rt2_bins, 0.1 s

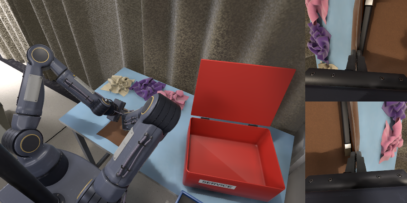R 509 -72 40, 64 7 -77, 77 0 64, 2. L 506 62 39, 64 -8 -77, -77 0 -64, 2. Base. Camera -18 -448 868, 59 37 -72, 54 -84 0

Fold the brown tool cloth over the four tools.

0 128 128 128 128 128 128 252 128 128 128 129 128 128 255 128 128 128
